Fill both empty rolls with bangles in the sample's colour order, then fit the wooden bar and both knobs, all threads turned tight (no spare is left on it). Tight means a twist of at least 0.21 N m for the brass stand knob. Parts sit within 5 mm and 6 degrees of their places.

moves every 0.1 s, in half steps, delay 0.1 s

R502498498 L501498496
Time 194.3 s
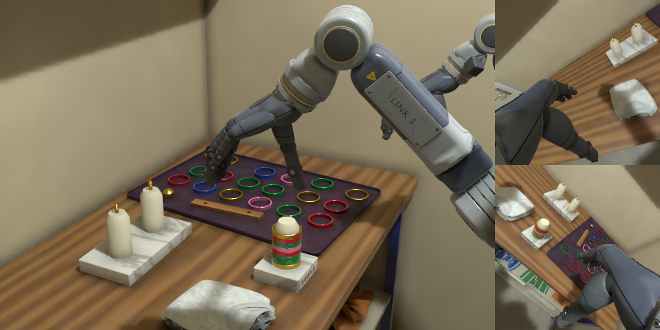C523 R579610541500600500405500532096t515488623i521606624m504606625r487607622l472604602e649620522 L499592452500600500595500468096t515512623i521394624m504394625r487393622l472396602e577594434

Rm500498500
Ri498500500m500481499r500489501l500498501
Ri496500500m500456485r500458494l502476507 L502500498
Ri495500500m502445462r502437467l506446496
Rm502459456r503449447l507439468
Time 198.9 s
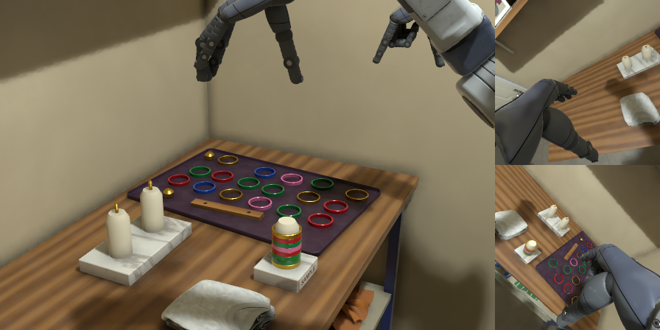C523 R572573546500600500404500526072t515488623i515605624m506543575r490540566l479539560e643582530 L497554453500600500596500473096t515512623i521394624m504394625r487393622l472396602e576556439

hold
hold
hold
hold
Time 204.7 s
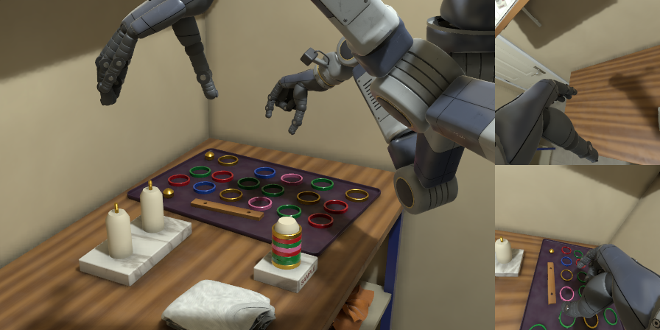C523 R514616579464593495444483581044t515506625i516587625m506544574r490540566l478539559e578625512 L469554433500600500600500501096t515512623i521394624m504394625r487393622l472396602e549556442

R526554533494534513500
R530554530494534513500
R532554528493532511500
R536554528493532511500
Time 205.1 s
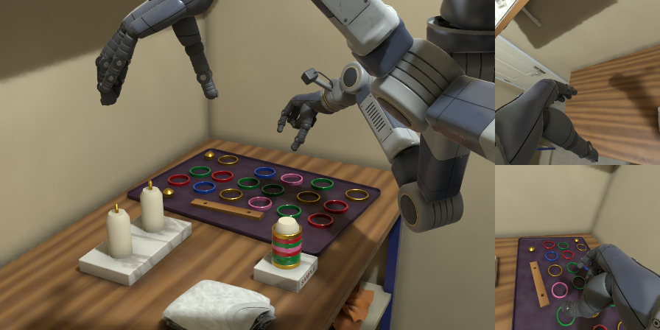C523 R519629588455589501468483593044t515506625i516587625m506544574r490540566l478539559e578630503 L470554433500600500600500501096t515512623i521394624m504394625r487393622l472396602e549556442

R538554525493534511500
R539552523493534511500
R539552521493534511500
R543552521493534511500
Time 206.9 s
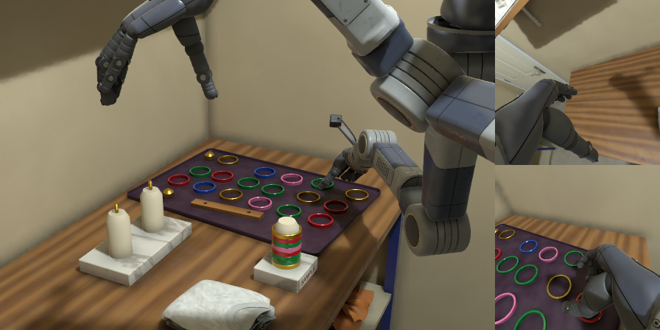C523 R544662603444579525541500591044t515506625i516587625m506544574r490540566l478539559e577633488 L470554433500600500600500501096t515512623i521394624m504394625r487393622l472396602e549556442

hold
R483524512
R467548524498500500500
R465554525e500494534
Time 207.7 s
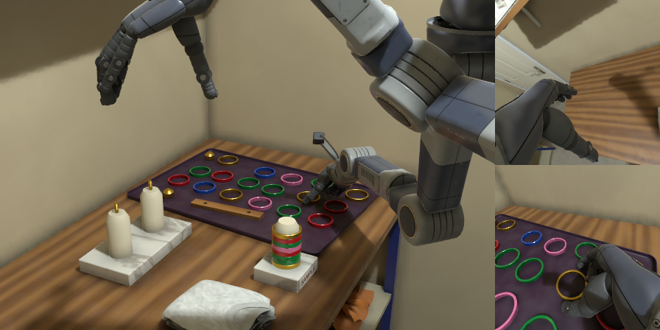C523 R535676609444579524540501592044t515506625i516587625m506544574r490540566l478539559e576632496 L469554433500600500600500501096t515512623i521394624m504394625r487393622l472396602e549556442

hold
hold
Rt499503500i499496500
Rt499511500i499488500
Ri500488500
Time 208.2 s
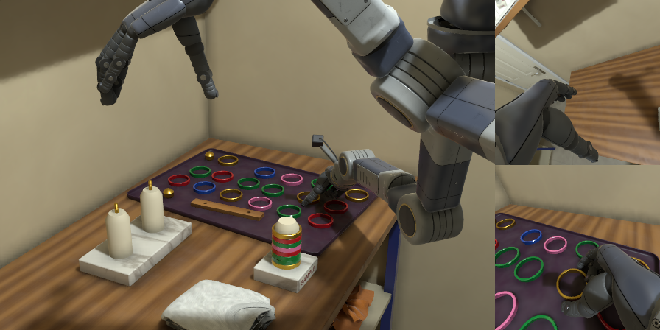C523 R535677609444579525540501591043t515507625i515586625m506544574r490540566l478539559e576632496 L470554433500600500600500501096t515512623i521394624m504394625r487393622l472396602e549556442

Rt500510500i500494500
Rt500500499i501498500
Rt500504499i501494499m500500497r500500497l501500498
R502500498
Rt500507500i500492499m500500497r500500497l501500497
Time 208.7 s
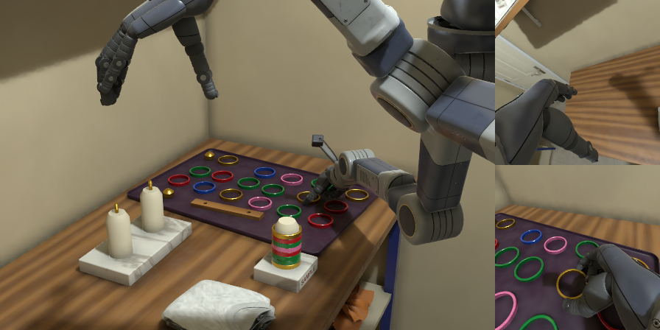C523 R535677609444579525540500591037t515511624i515581626m506544574r490540566l479539559e576632496 L470554433500600500600500501096t515512623i521394624m504394625r487393622l472396602e549556442

Rm500500497r500500497
Rm500500497r500500497l500500498
Rm500500497r500500497l500500498
Rm500500497r500501498l500501498
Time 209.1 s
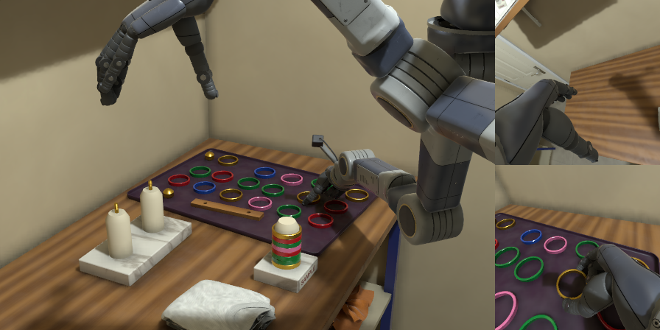C523 R535677609444579525540500591036t516511624i515580625m506544569r490540561l479539555e576632496 L470554433500600500600500501096t515512623i521394624m504394625r487393622l472396602e549556442

R502498498
R502494498m500500498r500501499l500501499
R502490498
R500484498
R498478496r500501499l500500499
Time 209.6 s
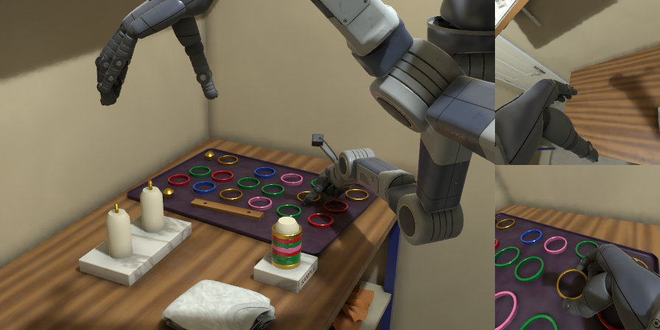C523 R535676609444579524540500591036t515511624i515580625m506544566r490541559l478541554e576632496 L469554433500600500600500501096t515512623i521394624m504394625r487393622l472396602e549556442

R491472491
R475464481500496500500
R458456469500494500500
R438456458500494500500
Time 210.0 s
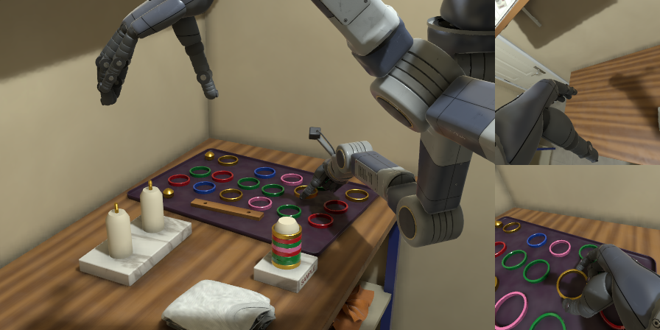C523 R532670607443579524539501592036t515511624i515580625m506544566r490542559l478541553e575632495 L470554433500600500600500501096t515512623i521394624m504394625r487393622l472396602e549556442

R425460449500492500500
R420462446500492500500
R420462446500492500500
R420462446500492500500
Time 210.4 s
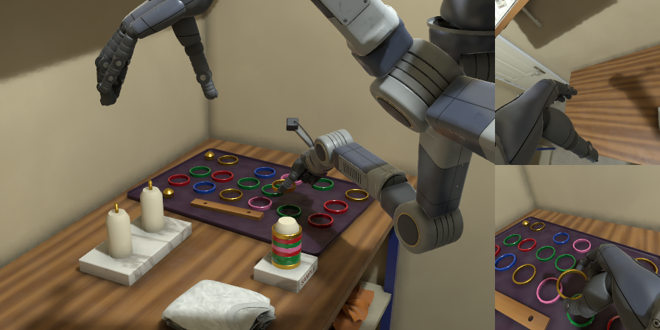C523 R516662596443579521535500594036t515511624i515580625m506544566r490542559l478540553e574633492 L469554433500600500600500501096t515512623i521394624m504394625r487393622l472396602e549556442

R420462446500492502500
R420462446500490502500
R420462446500490500500
R420462446500492500500e481492525
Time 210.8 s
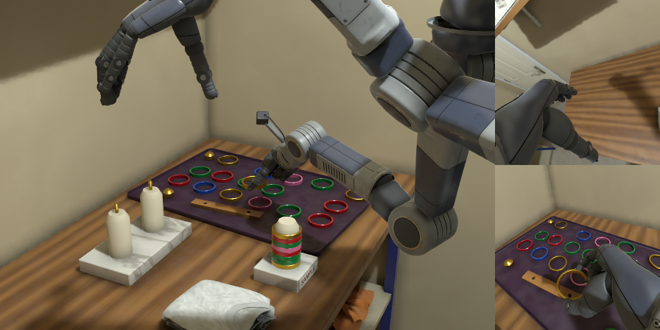C523 R498654584441579517529500596036t515511624i515580625m506544566r490542559l478540553e571633492 L470554433500600500600500501096t515512623i521394624m504394625r487393622l472396602e550556442

R418464446500492500500
R420462446500492500500
R420462446500492500500
R420462446500490500500
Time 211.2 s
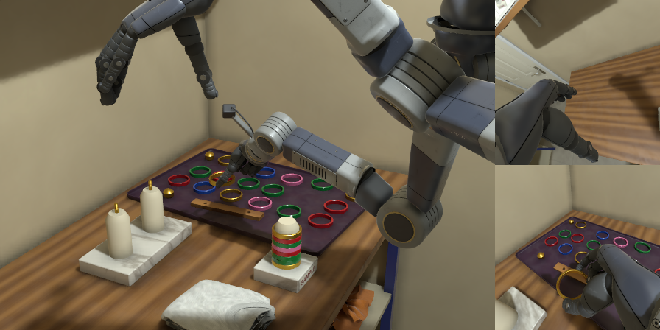C523 R479646573440579514523500597036t515511624i515580625m506544566r490542559l478540553e566631497 L470554433500600500600500501096t515512623i521394624m504394625r487393622l472396602e550556442

R422462446500490502500
R429466451498492502500
R440472457498494500500
R466480474500496500500
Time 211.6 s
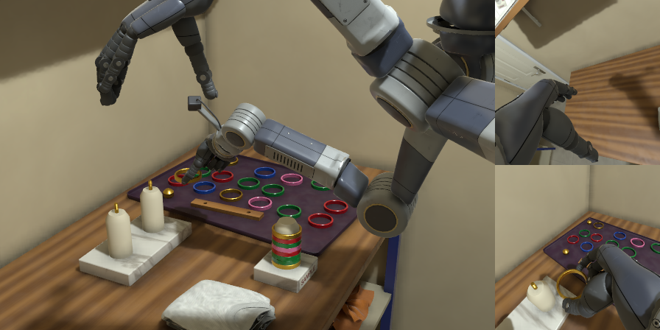C523 R462638561439579510517500599036t515511624i515580625m506544566r490542559l478540553e557627501 L469554433500600500600500501096t515512623i521394624m504394625r487393622l472396602e550556442

hold
hold
R504498499
R498498500e497496510
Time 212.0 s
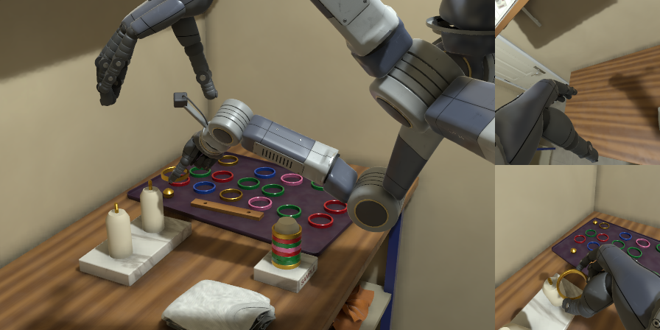C523 R457636558439579509515500599036t515511624i515580625m506544566r490542559l478540553e554626502 L470554433500600500600500501096t515512623i521394624m504394625r487393622l472396602e550556442

R471502506e477484521
R443510511e457472524
R437524510e454470518
R449538509e463478511
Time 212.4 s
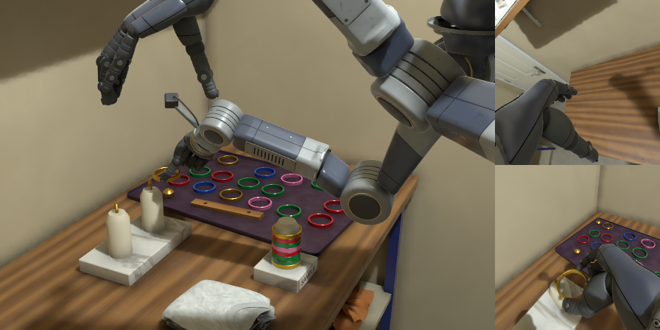C523 R451637560439579509515501599036t515511624i515580625m506544566r490542559l478540553e549623506 L470554433500600500600500501096t515512623i521394624m504394625r487393622l472396602e550556442

R472544504e480490503
R492546499e496498497
R502548498e501502496
R504548498
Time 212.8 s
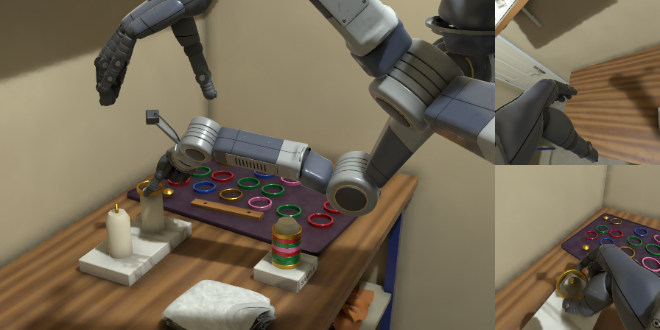C523 R443647561439579509515501599036t515511624i515580625m506544566r490542559l478540553e545620506 L469554433500600500600500501096t515512623i521394624m504394625r487393622l472396602e550556442

R504550498
R502550498
R502550498502502500500
R502546498
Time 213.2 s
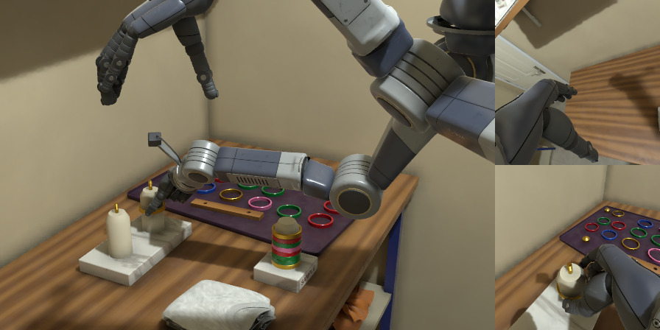C523 R443659561439579509515501599036t515511624i515580625m506544566r490542559l478540553e545621505 L470554433500600500600500501096t515512623i521394624m504394625r487393622l472396602e550556442

R504542498
R504534498
R504518498
R502502500
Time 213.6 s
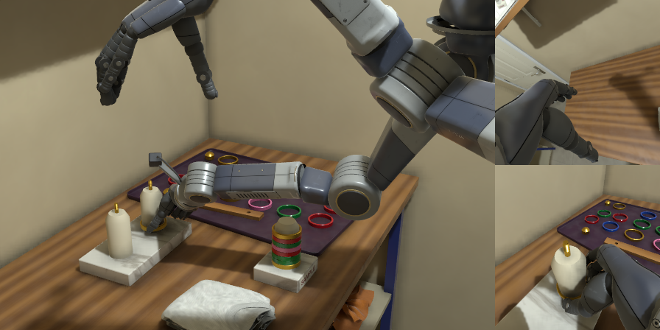C523 R443669561439579510516500599036t515511624i515580625m506544566r490542559l478540553e544621504 L470554433500600500600500501096t515512623i521394624m504394625r487393622l472396602e550556442

hold
hold
Rt501506500i500495500
Rt500502500i500498500
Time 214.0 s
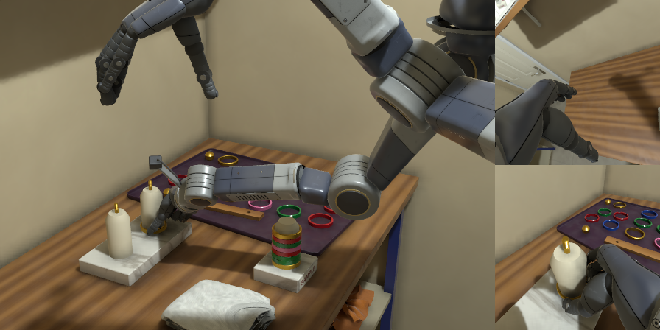C523 R443669562439579510516500599036t515511624i515580625m506544566r490542559l478540553e544621504 L470554433500600500600500501096t515512623i521394624m504394625r487393622l472396602e550556442

Rt500499500i500501500
Rt500498500i500502500
Rt500496500i500503500
Rt500495500i500504500
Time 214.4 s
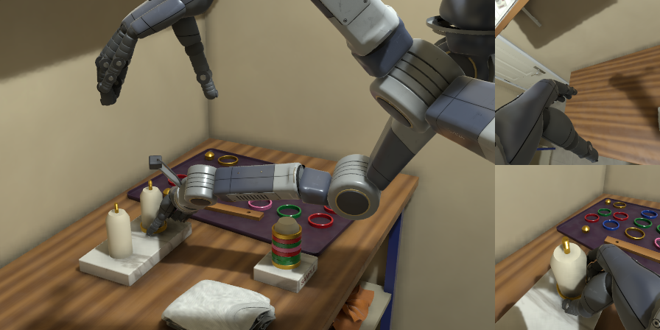C523 R443669562439579510516500599038t515509624i515581625m506544566r490542559l478540553e544621504 L470554433500600500600500501096t515512623i521394624m504394625r487393622l472396602e550556442

Rt500497500i500505500m500500504r500499503l500500502
Rt500499500m500500506r500498503l500500503
R506496497m500500506r500498504l500499503
R520490495m500500504r500499503l500500503
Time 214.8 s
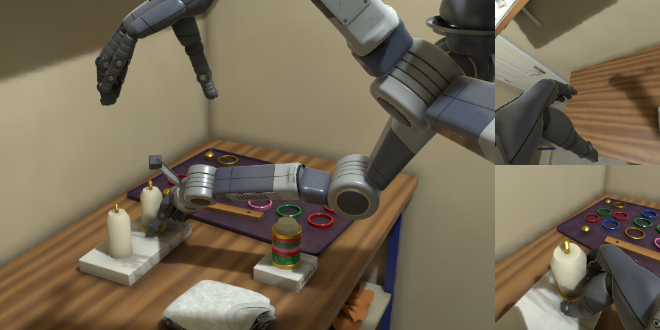C523 R443669562439579510516500599045t515506625i515587625m506544569r490540561l478540555e544621504 L470554433500600500600500501096t515512623i521394624m504394625r487393622l472396602e550556442

R540482495m500500503
R566476499r500501503l501499503
R588476509
R595482532500502500500l500500501
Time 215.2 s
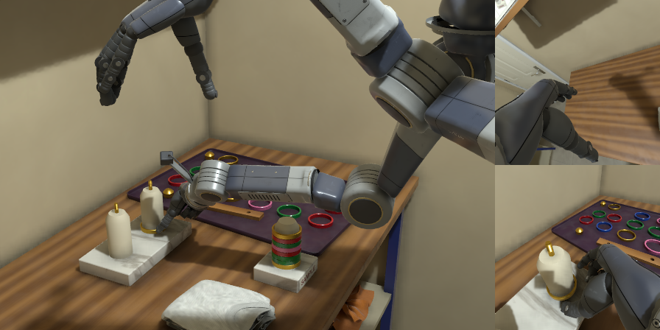C523 R451666561439579510516500599045t515506625i515587625m506544574r490540564l478540558e552626502 L469554433500600500600500501096t515512623i521394624m504394625r487393622l472396602e550556442

R592490555500504500500l500500501e551516491
R587494565
R586496570500502500500
R586496570500504500500
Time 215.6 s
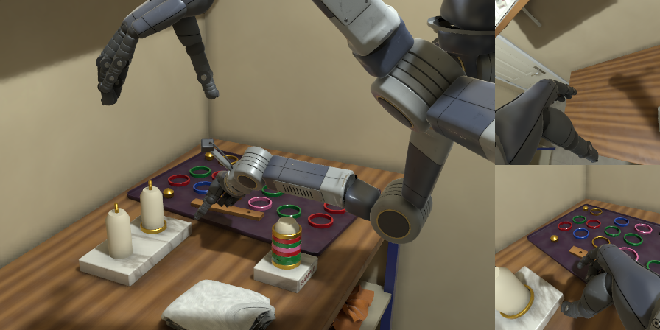C523 R471664572440579511518500598045t515506625i515587625m506544574r490540566l479539560e565630498 L470554433500600500600500501096t515512623i521394624m504394625r487393622l472396602e550556442

R585494568
R586494570502504502500
R588494569
R588496569500504500500
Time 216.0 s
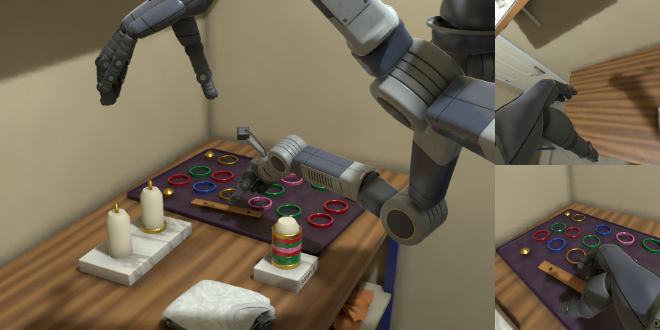C523 R490663588439579513520500598045t515506625i515587625m506544574r490540566l479539560e570631498 L470554433500600500600500501096t515512623i521394624m504394625r487393622l472396602e550556442

R586494570e518492528
R586494570500502500500e521490534
R585494568500504500500
R579494562
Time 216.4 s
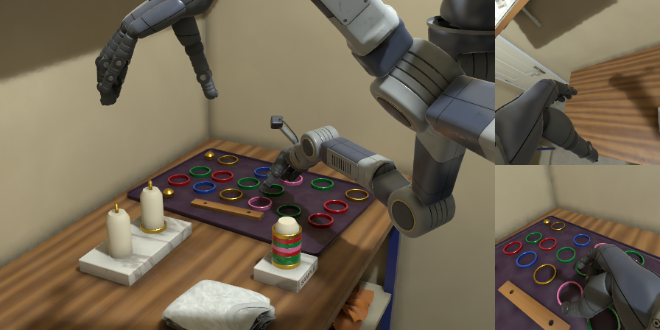C523 R509663604440579514522500598045t515506625i515587625m506544574r490540566l479539560e574630503 L470554433500600500600500501096t515512623i521394624m504394625r487393622l472396602e550556442

R567496552
R540496529500502500500
hold
R502498498
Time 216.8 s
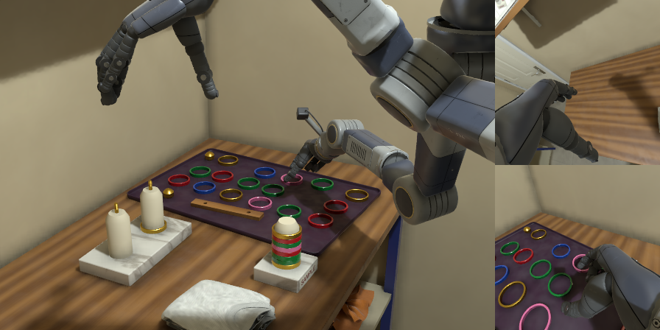C523 R522662615440578514524500597045t515506625i515587625m506544574r490540566l479539560e577627509 L470554433500600500600500501096t515512623i521394624m504394625r487393622l472396602e549556442

hold
R498502500
R481524511
R466546521502500500500
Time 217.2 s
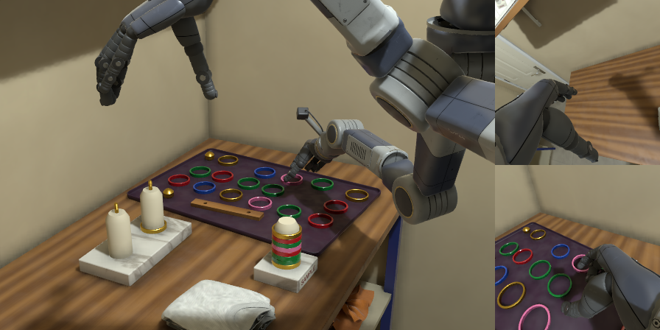C523 R522662615440579515524500597045t515506625i515587625m506544574r490540566l479539560e576627509 L469554433500600500600500501096t515512623i521394624m504394625r487393622l472396602e549556442

R462552521
R468546516
R479536509
R488526504500502500500
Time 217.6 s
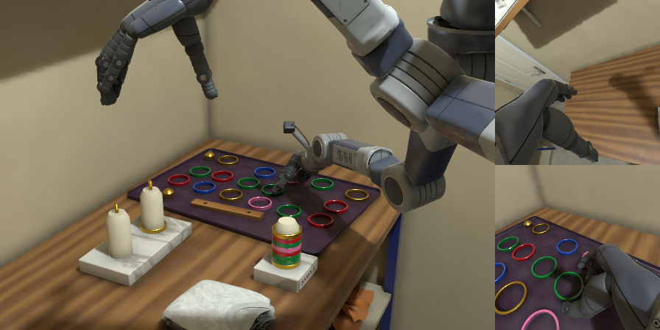C523 R514673620440579515524500597045t515506625i515587625m506544574r490540566l479539560e572624515 L469554433500600500600500501096t515512623i521394624m504394625r487393622l472396602e549556442

R498512498
hold
hold
R502500498t499503500i501495500
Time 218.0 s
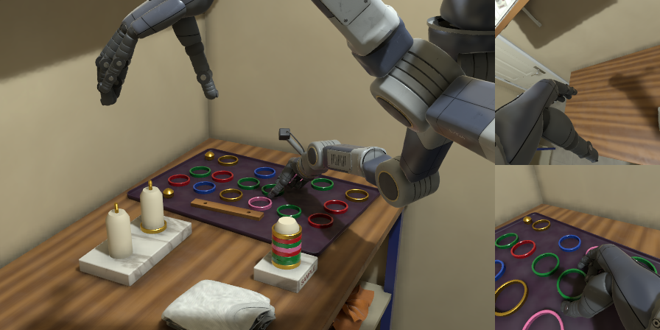C523 R513677621440579515524500597044t516506625i515587625m506544574r490540566l479539560e570622517 L470554433500600500600500501096t515512623i521394624m504394625r487393622l472396602e549556442

Rt499511500i500487500
hold
Rt499510500i500495500
Rt499501500l500500499
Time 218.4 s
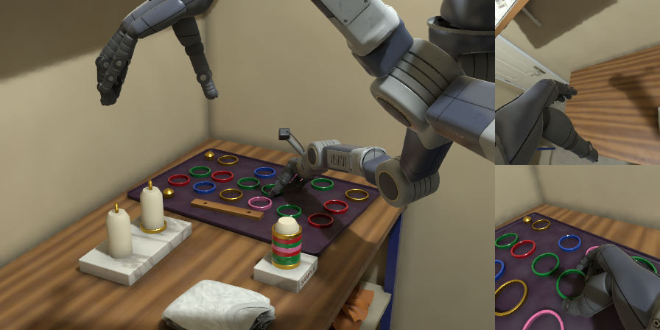C523 R513677621440579515524500597037t516510625i515580625m506544574r490540566l479539560e570622517 L470554433500600500600500501096t515512623i521394624m504394625r487393622l472396602e549556442

Rt500504500i501494500m500500497r500500497l500500497
Rt499504500l501500497
Rt499505499i501493499m500500497r500500497
Rt498506499i500493499m500500497r500500497l501501498
hold
R502500498t499506500m500500497r499500497l500500498
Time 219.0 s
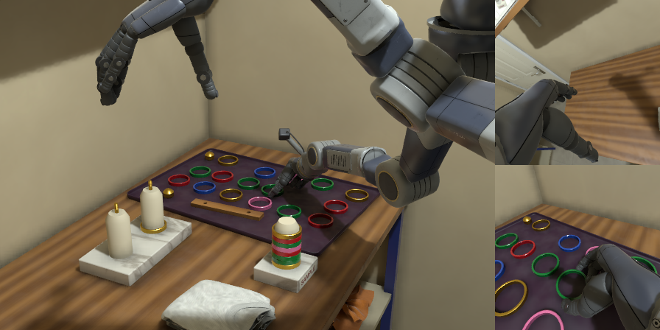C523 R513677621440579515525500597037t516509624i515580625m506544570r491540562l479540556e570622517 L470554433500600500600500501096t515512623i521394624m504394625r487393622l472396602e549556442

Rm500500497r499501498l500500498
R502498498
R502496498m500501498r500501499l500501499
R502492498
R502486498
R499476494
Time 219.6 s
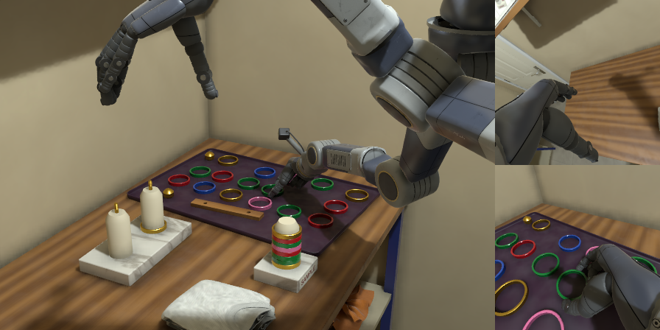C523 R513677621440579515524500597038t516509624i515579625m506545566r490541559l478541553e570623517 L470554433500600500600500501096t515512623i521394624m504394625r487393622l472396602e549556442

R493468489
R477458475502496500500e505506489
R462454459500492500500
R448454444500488500500
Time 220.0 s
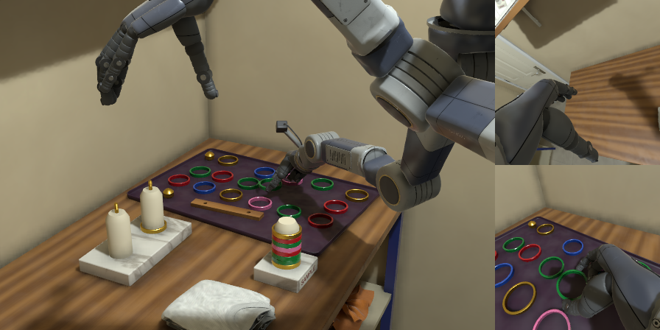C523 R510670618440579515523499597038t515509624i515579625m506545566r490541559l478541553e571624514 L470554433500600500600500501096t515512623i521394624m504394625r487393622l472396602e549556442

R435456436500488500500
R432458430500488500500
R432458430500488500500
R432458430500486500500
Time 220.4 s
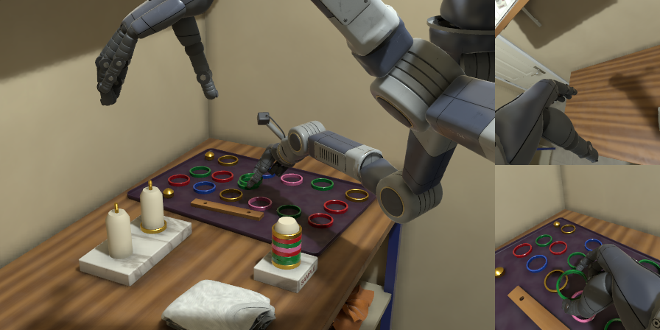C523 R496661604440579510515499599038t515509624i515579625m506545566r490541559l478541553e569627509 L469554433500600500600500501096t515512623i521394624m504394625r487393622l472396602e549556442

R432458430500486500500
R433458432500488500500
R432460430498488502500
R432458430498488502500e485496506
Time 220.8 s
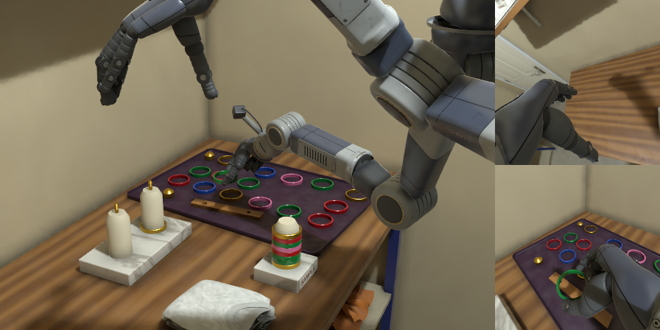C523 R481652589439579504506499600038t515509624i515579625m506545566r490541559l478541553e566628506 L470554433500600500600500501096t515512623i521394624m504394625r487393622l472396602e550556442

R434458430500488500500
R435458432500488500500t501507500r500501499l500500499
R433458432500486500500
R439462437500488500500
